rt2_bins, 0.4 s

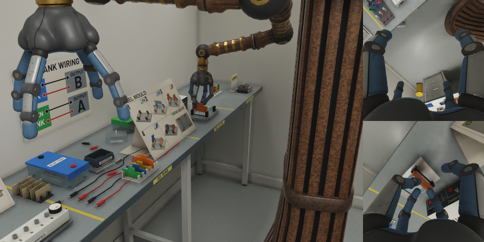R 453 -691 104, 5 0 -100, 98 -18 5, 28, tips 0 -21 179, 73 0 179, -1 27 181, -25 0 179. L 403 632 499, 0 0 -100, 0 -100 0, 195, tips 0 110 179, 110 0 179, 0 -110 179, -110 0 179. Base. Camera 29 1175 702, 26 -90 -35, -96 -27 -2

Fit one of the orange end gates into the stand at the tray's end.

0 129 127 120 127 127 128 237 128 128 128 128 128 128 128 128 128 128 128 128 128 128 128 128 128 128 0 128 128 128 128 128 128 128 128 128 128 128 128 128 128 128
